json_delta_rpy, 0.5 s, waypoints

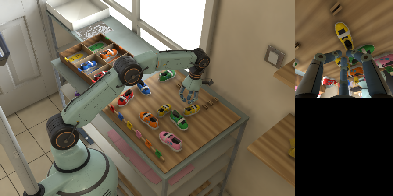R -176 -613 915, 3 14 -99, -42 90 11, 13, tips 0 -14 147, 12 7 147, -12 7 147. Base. Camera -960 319 2144, 53 -45 -71, -64 -77 1

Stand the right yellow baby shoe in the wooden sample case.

{"arm": {"position": {"x": -2.5, "y": -2.9, "z": -47.7}, "rotation": {"roll": 0.0, "pitch": 0.2, "yaw": -0.2}, "thumb": {"thumb_x": 0.0, "thumb_y": 0.2, "thumb_z": -0.3}, "index": {"index_x": 0.0, "index_y": 0.1, "index_z": 0.1}, "middle": {"middle_x": 0.0, "middle_y": -0.1, "middle_z": 0.0}}}
